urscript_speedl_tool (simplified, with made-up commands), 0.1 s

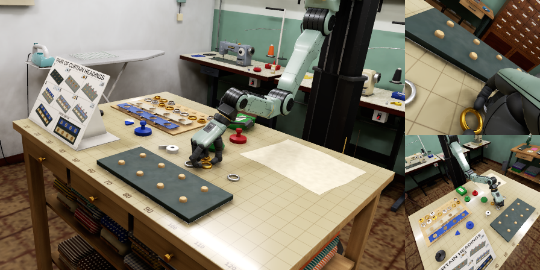R 55 596 1177, 0 100 0, -82 0 -57, 24, tips 22 27 129, 23 85 130, 8 54 78, -13 51 69. Base. Camera 595, 3 37 93, 100 -7 0

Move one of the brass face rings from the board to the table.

speedl(in_tool([-0.001, 0.000, -0.152, 0.00, 0.00, 0.00]), a=5)
rq_move(192)
set_thumb([-0.010, -0.022, 0.000])
set_index([-0.010, 0.040, 0.001])
set_middle([0.000, -0.005, 0.014])
set_ring([0.000, -0.010, 0.020])
set_base([0.000, 0.000, 0.00])
